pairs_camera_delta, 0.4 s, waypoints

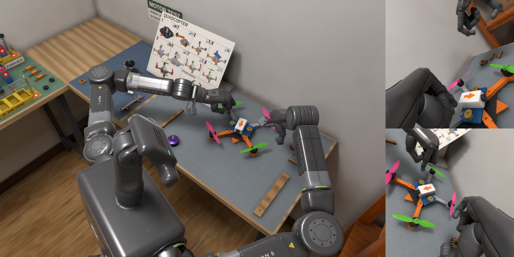R 288 18 1009, 4 65 76, -6 -76 65, 32, tips 16 14 108, 16 80 109, 7 43 74, -10 40 66, -21 39 60. L 147 -64 1151, 48 54 69, -87 37 31, 0, tips 21 -43 81, 19 -43 123, 6 -44 75, -10 -40 66, -22 -39 60. Base. Camera 935, 0 -65 -76

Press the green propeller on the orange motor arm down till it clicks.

R: position x=-1 y=+7 z=-11 rotation rx=-0.4 ry=-1.0 rz=+2.2 grip=-1 thumb thumb_x=+0 thumb_y=+0 thumb_z=+0 index index_x=+0 index_y=+0 index_z=+0 middle middle_x=+0 middle_y=+0 middle_z=-1 ring ring_x=+0 ring_y=+0 ring_z=+0 little little_x=+1 little_y=+0 little_z=+0 | L: position x=-72 y=-30 z=-47 rotation rx=-5.5 ry=-27.8 rz=-4.1 thumb thumb_x=+0 thumb_y=-1 thumb_z=+0 index index_x=-1 index_y=-6 index_z=+2 middle middle_x=+0 middle_y=+0 middle_z=+0 ring ring_x=+0 ring_y=+0 ring_z=+0 little little_x=+0 little_y=+0 little_z=+0 | base forward=+0 left=+0 turn_left=+0.0
